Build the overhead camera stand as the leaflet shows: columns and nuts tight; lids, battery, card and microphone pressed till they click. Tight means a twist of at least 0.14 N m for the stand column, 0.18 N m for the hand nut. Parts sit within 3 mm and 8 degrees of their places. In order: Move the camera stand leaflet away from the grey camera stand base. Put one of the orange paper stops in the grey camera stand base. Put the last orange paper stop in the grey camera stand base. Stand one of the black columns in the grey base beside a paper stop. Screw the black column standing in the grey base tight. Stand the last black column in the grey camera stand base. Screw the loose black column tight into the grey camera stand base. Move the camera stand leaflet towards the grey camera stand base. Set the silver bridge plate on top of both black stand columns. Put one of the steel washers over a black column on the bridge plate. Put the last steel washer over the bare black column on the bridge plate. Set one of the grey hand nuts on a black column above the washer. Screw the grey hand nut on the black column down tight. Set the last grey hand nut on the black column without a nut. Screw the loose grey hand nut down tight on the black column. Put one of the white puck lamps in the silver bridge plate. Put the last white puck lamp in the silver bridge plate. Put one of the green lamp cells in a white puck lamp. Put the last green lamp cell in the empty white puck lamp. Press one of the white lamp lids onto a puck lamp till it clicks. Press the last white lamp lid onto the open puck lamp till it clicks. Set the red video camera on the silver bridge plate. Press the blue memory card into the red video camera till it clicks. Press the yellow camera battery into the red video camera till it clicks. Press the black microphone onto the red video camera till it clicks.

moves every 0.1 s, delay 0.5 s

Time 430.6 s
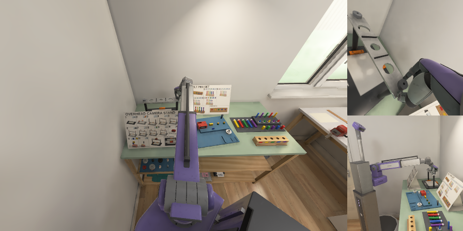C544 R508655474500600500452500588014t513523622i517569623m507534581r492530575l483532565e522607427 E451544

Rt512509499i492488497
Rt512508499
Rt512509498
Rt513510497i494489497
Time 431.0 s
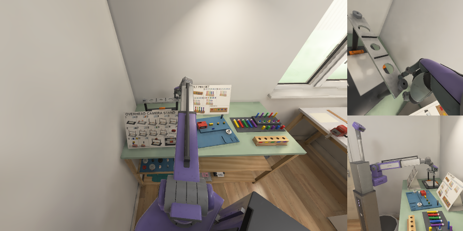C544 R508655474500600500452500588002t498531622i532561622m507534581r492530575l483532565e522607427 E451544

Rt513511496i493489496
Rt514512495i493489496
Rt514513495i494487496
Ri495485496
